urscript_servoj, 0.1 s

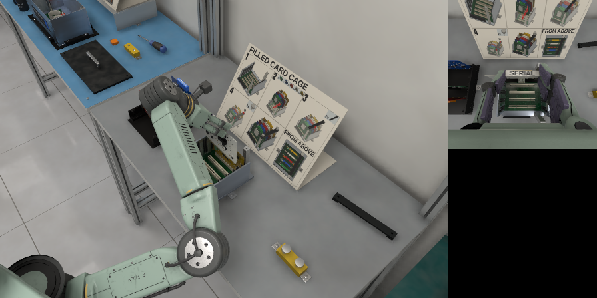R joints 54 105 -63 100 -108 99 65, 818 -77 231, 60 -25 -76, -39 -92 0, 61. Torso joints 591. Base. Camera 174 -461 989, 57 32 -76, 48 -87 0
servoj([0.9489, 1.8362, -1.1021, 1.7510, -1.8907, 1.7259, 1.1414])
rq_move(125)
set_torso([0.591])
set_base([0.000, 0.000, 0.0000])

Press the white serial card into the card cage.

servoj([0.9613, 1.8098, -1.1255, 1.7896, -1.9108, 1.7103, 1.1640])
rq_move(148)
set_base([0.000, 0.000, -0.0001])
